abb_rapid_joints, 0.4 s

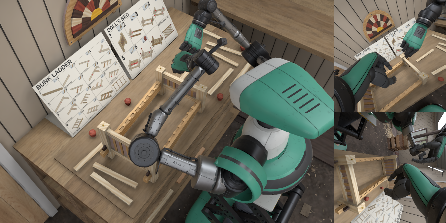R joints 70 41 -25 96 111 -101 -85, 479 -151 334, 42 39 -82, -63 77 5, 13, tips 15 27 124, 15 66 125, 6 43 74, -10 40 66, -22 39 59. L joints 110 26 -58 116 78 -101 82, 386 -33 413, 5 -24 -97, -99 14 -8, 13, tips 15 -27 125, 15 -67 125, 7 -44 74, -10 -40 66, -21 -39 60. Torso joints 250. Base. Camera -37 679 1320, 34 -47 -82, -81 -58 0
T_ROB_R: MoveAbsJ [70.1,41.2,-24.6,95.6,111.0,-100.8,-85.0], vmax, fine, tool0;
T_ROB_R: g_MoveTo 12.5;
T_ROB_R: Set_thumb [14.9,27.3,124.1];
T_ROB_R: Set_index [15.5,66.3,125.4];
T_ROB_R: Set_middle [6.2,43.3,74.3];
T_ROB_R: Set_ring [-9.7,40.3,66.0];
T_ROB_R: Set_little [-21.5,38.7,59.2];
T_ROB_L: MoveAbsJ [110.5,26.4,-57.6,116.2,77.7,-101.2,82.1], vmax, fine, tool0;
T_ROB_L: g_MoveTo 13.4;
T_ROB_L: Set_thumb [15.2,-26.8,124.6];
T_ROB_L: Set_index [15.1,-66.7,125.4];
T_ROB_L: Set_middle [6.6,-43.8,73.7];
T_ROB_L: Set_ring [-9.7,-40.3,65.8];
T_ROB_L: Set_little [-20.9,-39.1,59.8];
Set_torso [250.1];
Set_base [0.0,0.0,0.0];

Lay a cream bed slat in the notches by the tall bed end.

T_ROB_R: MoveAbsJ [46.0,59.4,-9.8,111.4,112.2,-85.8,-71.4], vmax, fine, tool0;
T_ROB_R: g_MoveTo 33.8;
T_ROB_R: Set_thumb [14.9,13.5,124.1];
T_ROB_R: Set_index [15.0,79.7,125.5];
T_ROB_R: Set_middle [6.1,43.6,74.1];
T_ROB_R: Set_ring [-9.8,40.4,66.2];
T_ROB_R: Set_little [-21.2,38.7,58.4];
T_ROB_L: MoveAbsJ [110.5,26.4,-57.6,116.2,77.7,-101.2,82.0], vmax, fine, tool0;
T_ROB_L: Set_thumb [15.1,-27.0,124.6];
T_ROB_L: Set_index [15.3,-67.0,125.3];
T_ROB_L: Set_middle [6.5,-44.1,73.6];
T_ROB_L: Set_ring [-9.8,-40.4,65.8];
T_ROB_L: Set_little [-21.1,-39.1,59.4];
